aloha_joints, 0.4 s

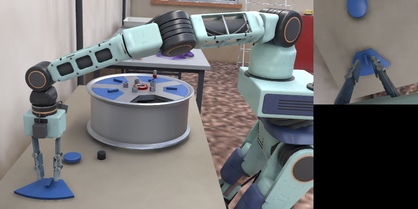R joints -36 89 -55 46 63 67 89, 668 190 48, 0 -1 -100, -100 5 0, 34. Torso joints 386. Base. Camera 377 1059 567, 0 -94 -33, -100 -1 5
[-0.623, 1.546, -0.968, 0.800, 1.093, 1.173, 1.550, 0.25, 0.386, 0.000, 0.000, 0.000]

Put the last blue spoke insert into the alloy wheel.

[-0.610, 1.582, -0.954, 0.765, 1.093, 1.149, 1.564, 0.25, 0.386, 0.000, 0.000, 0.000]
